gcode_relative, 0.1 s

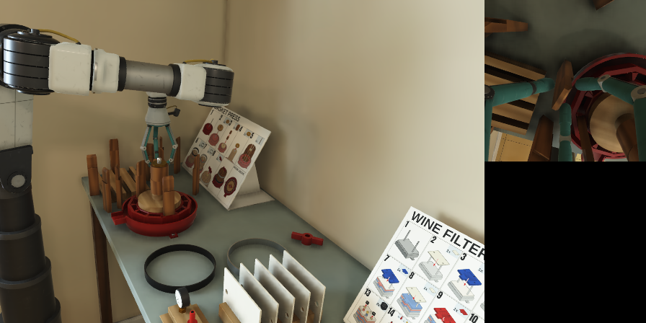R 465 -13 132, -1 0 -100, -48 -88 1, 30, tips 0 -22 200, 18 11 200, -18 11 200. Base. Camera -320 -1073 674, 70 61 -37, 67 -74 6

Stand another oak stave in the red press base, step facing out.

G91 G1 X-0.3 Y0.1 Z-0.2 A0.0 B0.0 C0.0 S22.2
M100 (thumb) 0.0 3.1 0.0
M100 (index) -2.6 -1.5 0.0
M100 (middle) 2.6 -1.5 0.0
